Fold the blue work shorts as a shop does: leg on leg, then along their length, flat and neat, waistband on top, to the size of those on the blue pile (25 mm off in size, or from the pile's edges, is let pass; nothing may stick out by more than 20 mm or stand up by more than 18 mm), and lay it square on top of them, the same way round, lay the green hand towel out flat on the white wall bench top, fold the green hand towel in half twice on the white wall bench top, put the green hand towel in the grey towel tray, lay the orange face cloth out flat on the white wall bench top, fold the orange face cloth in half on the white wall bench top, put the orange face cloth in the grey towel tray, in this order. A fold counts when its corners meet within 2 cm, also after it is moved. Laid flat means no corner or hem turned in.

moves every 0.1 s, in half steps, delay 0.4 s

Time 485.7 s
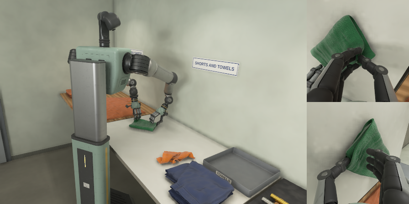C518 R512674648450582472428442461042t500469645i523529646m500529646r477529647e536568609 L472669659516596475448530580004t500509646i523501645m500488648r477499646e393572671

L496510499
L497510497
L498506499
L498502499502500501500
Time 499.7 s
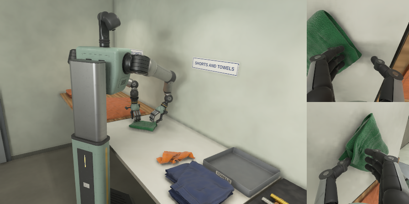C518 R511671651449581472428442461034t500474645i523525647m500526646r477525646e533566612 L467674665504600495446506584067t500543645i523458647m500459646r477458647e398571670

R493494495
hold
hold
hold
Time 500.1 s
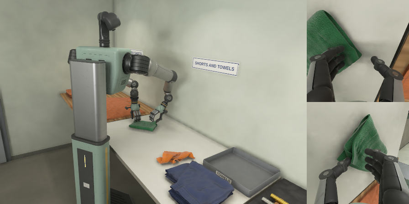C518 R510669651449582472429442461034t500474645i523525647m500526646r477525646e535565610 L467674665504600495446506584067t500543645i523458647m500459646r477458647e398571670

R499498496501500498500
R499498496501500496500t500502500i500498500m500499500r500499500
R502502494503500492500i500499500
R504504495505500491500t500505499i500498500m500498500r500498500
R504504495506500489500t500501500m500498500r500498500
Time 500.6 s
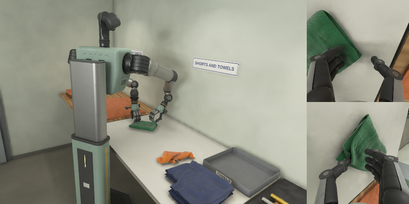C518 R510669651449582472428442461034t500474645i523525647m500526646r477525646e536565610 L467674665504600495446506584067t500543645i523458647m500459646r477458647e398571670

R504506495507500486500t500503500
R503508497507500486500t500499500i500499500
R503508497509500486500m500499500
R499508497507500488500
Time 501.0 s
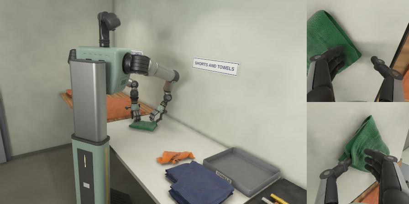C518 R512670650455586475425448459029t500477645i523523646m500524646r477524646e539564607 L467674665504600495446506584067t500543645i523458647m500459646r477458647e398571670

R497506497506500489500
R496504499505500491500
R496502499505500493500
hold
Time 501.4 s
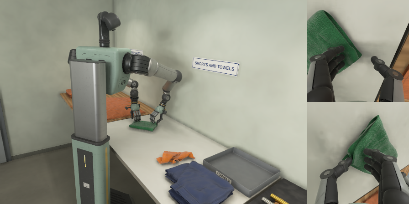C518 R513672650463591480420458457029t500476645i523523646m500523646r477523646e543563604 L467674665504600495446506584067t500543645i523458647m500459646r477458647e398571670

R497500497501500498500
hold
hold
hold
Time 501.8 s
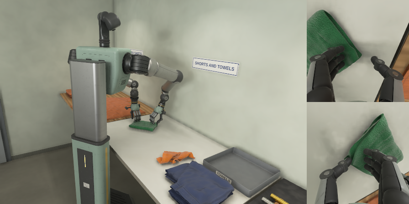C518 R512674650468593483418464455029t500476645i523523646m500523646r477523646e544563602 L467674665504600495446506584067t500543645i523458647m500459646r477458647e398571670

hold
hold
R499498502
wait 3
R496494499
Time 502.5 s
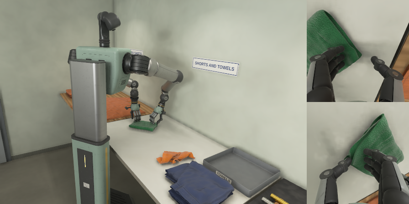C518 R512674650469593483418464455029t500476645i523523646m500523646r477523646e544563602 L467674665504600495446506584067t500543645i523458647m500459646r477458647e398571670

R496492499499498504500
R497492501495498509500
R499490504493500512500
R499488504493500512500
R496488501491500512500
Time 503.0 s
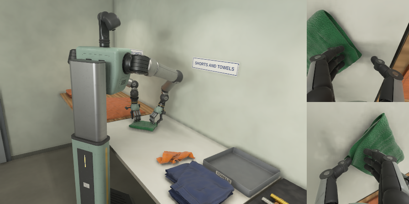C518 R512674650469593483418464455029t500476645i523523646m500523646r477523646e544563602 L467674665504600495446506584067t500543645i523458647m500459646r477458647e398571670

R494490500491500512500
R492490499493500512500
R491490497
R489492494499500504500
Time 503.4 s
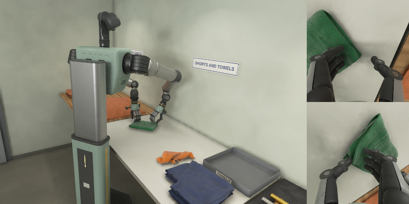C518 R512672651461590479422456456029t500476645i523523646m500523646r477523646e541563605 L467674665504600495446506584067t500543645i523458647m500459646r477458647e398571670

R489494494
R491494495
R493496495
R495498496501500498500t500501500i500499500m500499500r500499500
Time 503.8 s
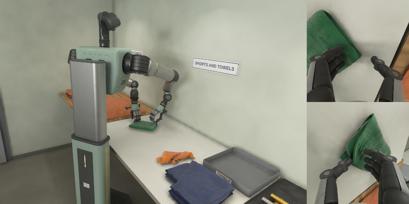C518 R511670651454585475426448459029t500476645i523523646m500523646r477523646e538564608 L467674665504600495446506584067t500543645i523458647m500459646r477458647e398571670

R495500496503500492500
R497500497506500489500t500505499i500498500m500498500r500498500
R499500497t500502500i500498500m500498500r500498500
R503500499t500504500i500496500m500496500r500496500
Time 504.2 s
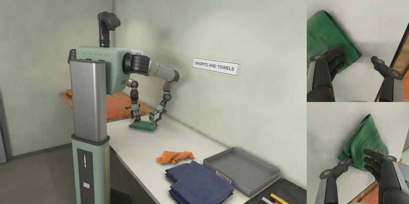C518 R510669651454585474426447459029t500476645i523522646m500522646r477523646e539564607 L467674665504600495446506584067t500543645i523458647m500459646r477458647e398571670

R502500501501500498500t500503500i500496500m500496500r500496500
R499500502t500501500i500499500m500499500r500499500
R498500499t500503500i500499500m500499500r500499500
R499500497t500500501i500499500r500499500
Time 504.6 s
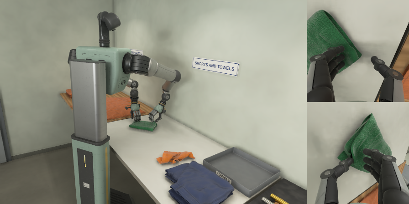C518 R510670650458588477423452457025t500478644i523521646m500521646r477521646e541563606 L467674665504600495446506584067t500543645i523458647m500459646r477458647e398571670

Ri500500501r500500501
Rt500503499i500498500m500498500r500498500
Rt500501500i500499500m500499500r500499500
Rt500502499
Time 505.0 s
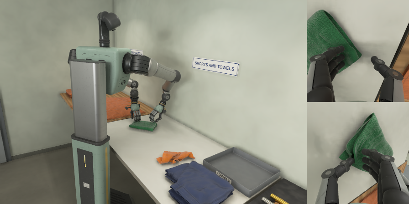C518 R510670651458588477423452457019t500481644i523518646m500518646r477518646e541563606 L467674665504600495446506584067t500543645i523458647m500459646r477458647e398571670

Rt500505499i500497499m500499500r500497499
R498498499t500502500i500497500m500497500r500497500
R498498499501502496500t500501500i500499500m500499500r500499500
R498500499504502495500t500503499i500498499m500498499r500498499
R500500500504500495500t500501501i500498500m500498500r500498500
R502500501t500500501i500499500m500500501r500499500
R502500501t500502499i500499500m500499500r500499500
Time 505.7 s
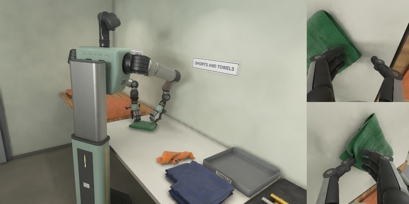C518 R511670651458588477423452457014t500484644i523515646m500516646r477515646e540563606 L467674665504600495446506584067t500543645i523458647m500459646r477458647e398571670

R502500501t500501500i500499500m500499500r500499500
Rt500504500i500496500m500495500r500496500
Rt500503501
Rt500504500i500496500m500496500r500496500
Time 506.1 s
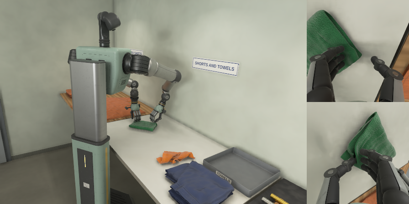C518 R511671652461590479421456457011t500485645i523514646m500514646r477514646e541563605 L467674665504600495446506584067t500543645i523458647m500459646r477458647e398571670

Rt500504500i500496500m500495500r500496500
Rt500505500i500496500m500495500r500496500
Ri500496500m500495500r500496500
Rt500506499i500496500m500493499r500496500
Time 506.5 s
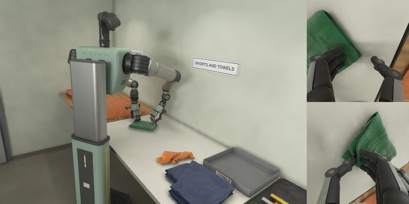C518 R512671652461590479421456457005t500488645i523510646m500511647r477511646e541563605 L467674665504600495446506584067t500543645i523458647m500459646r477458647e398571670

Rt500505499i500496500m500492499r500496500
Rt500502499i500495500m500497499r500496500
Ri500495500r500495500
Rt500507497i500499499m500494497r500499499
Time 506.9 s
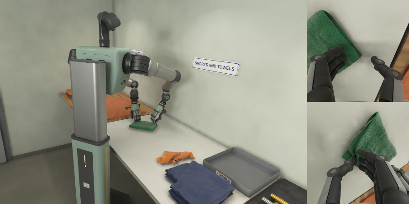C518 R512671652461590479421456457002t500489646i523506646m500509648r477506646e541563605 L467674665504600495446506584067t500543645i523458647m500459646r477458647e398571670

Rt500511496i500499499m500492497r500499499
Rt500511496
Rt500511495i500499499m500491497r500499499
Rt500512495i500498499
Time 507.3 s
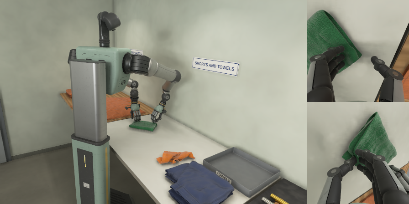C518 R512671652461590479421456457002t500489646i523502647m500509648r477502647e541563605 L467674665504600495446506584067t500543645i523458647m500459646r477458647e398571670

hold
Rr500499500
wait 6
R501498498
R501496498
R503492499
R505490498
R508490496
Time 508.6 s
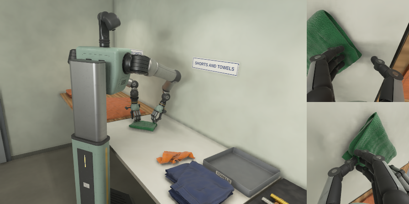C518 R512671652461590479421456457001t500491646i523500645m500509648r477500645e541563605 L467674665504600495446506584067t500543645i523458647m500459646r477458647e398571670

R508492496
R508496496
R510498497
R510498497
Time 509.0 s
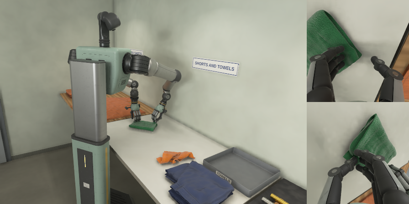C518 R513670652461590479421456457001t500491646i523500645m500509648r477500645e541563605 L467674665504600495446506584067t500543645i523458647m500459646r477458647e398571670

R510498497
R510500495m500490496
R510500495
R506500496
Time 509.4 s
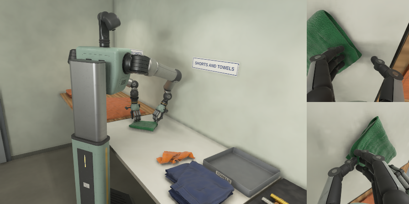C518 R515670652461590479421456457001t500491646i523500645m500509648r477500645e542562605 L467674665504600495446506584067t500543645i523458647m500459646r477458647e398571670

R503500499
hold
hold
R497498497
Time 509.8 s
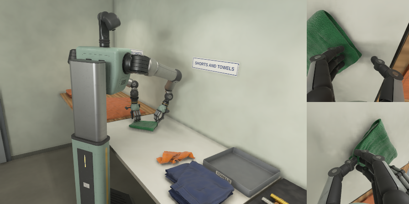C518 R518670651461590479421456457001t500491646i523500645m500509648r477500645e542562605 L467674665504600495446506584067t500543645i523458647m500459646r477458647e398571670

hold
hold
R495496496497502503500t500507496i500503500m500493497r500503500
R491496495496502505500t500504498i500504501m500494498r500504501
R491498497498500506500t500498499i500509502m500500499r500509502
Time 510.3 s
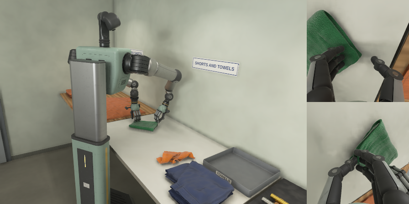C518 R518670651461590479421456457001t500491646i523500645m500510648r477500645e542562605 L467674665504600495446506584067t500543645i523458647m500459646r477458647e398571670

R492498497498500506500t500501499i500505501m500497498r500505501
R493498495497500503500t500498499i500507501m500500498r500507501
R493498495497500503500t500499499i500502500m500498498r500502500
R493496495499500504500t500496499i500505500m500501498r500505500
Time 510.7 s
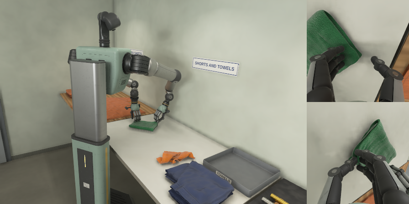C518 R518670651459588478422453458001t500491646i523502645m500510648r477502645e541563605 L467674665504600495446506584067t500543645i523458647m500459646r477458647e398571670

R496494494499500504500t500497499i500502500m500500499r500502500
R494494494498500506500t500494499i500505500m500504499r500505500
R495494496t500493500i500507500m500507500r500507500
R497496497497500501500t500491501i500510500m500510501r500510500
